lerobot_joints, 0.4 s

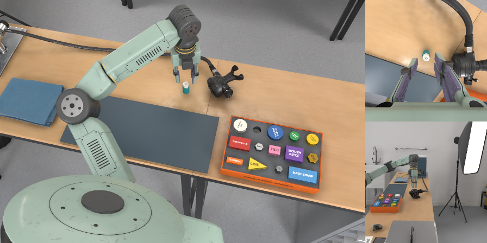R joints -51 108 72 94 70 106 -71, 715 4 85, -1 0 -100, 37 -93 0, 39. Torso joints 581. Camera 88 -147 1000, 45 12 -89, 22 -98 -2
{"j1.pos": -50.6, "j2.pos": 107.8, "j3.pos": 71.7, "j4.pos": 93.9, "j5.pos": 69.9, "j6.pos": 106.5, "j7.pos": -70.7, "grip.pos": 33, "t1.pos": 580.7}

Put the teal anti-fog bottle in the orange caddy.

{"j1.pos": -50.8, "j2.pos": 107.4, "j3.pos": 72.1, "j4.pos": 94.5, "j5.pos": 70.3, "j6.pos": 105.9, "j7.pos": -70.8, "grip.pos": 33, "t1.pos": 580.7}
